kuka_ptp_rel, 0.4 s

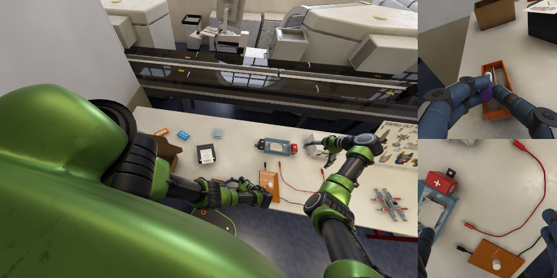R joints 15 36 66 38 -88 111, 696 -317 211, 0 0 -100, -54 -84 0, 126, tips 0 -75 146, 12 74 147, -12 74 147. L joints -56 20 43 -46 -101 -141, 321 57 45, -35 86 -36, 91 22 -36, 4, tips 0 13 144, 12 -5 146, -12 -11 146. Torso joints 840. Base. Camera 93 33 931, 45 27 -85, 52 -86 0

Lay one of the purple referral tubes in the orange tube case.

L: PTP_REL {A1 0.07, A2 -0.68, A3 1.12, A4 -0.11, A5 -0.26, A6 -0.37}
L: GRIP(7.7)
L: SET_thumb({thumb_x 0.0, thumb_y 11.0, thumb_z 3.6})
L: SET_index({index_x 0.0, index_y -3.8, index_z 0.5})
L: SET_middle({middle_x 0.0, middle_y -15.2, middle_z 5.9})
